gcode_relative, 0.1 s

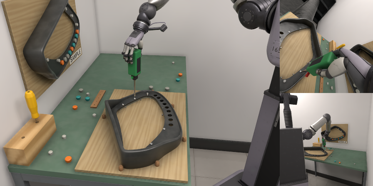R 440 -414 213, 4 -1 -100, 93 37 3, 37, tips 16 15 105, 17 64 106, 3 65 106, -11 58 102. Base. Camera 904 401 583, -45 -75 -49, -85 52 -1

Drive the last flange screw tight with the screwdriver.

G91 G1 X-13.3 Y0.4 Z4.9 A0.5 B0.2 C0.1 S22.0
M100 (thumb) -1.1 -1.0 0.1
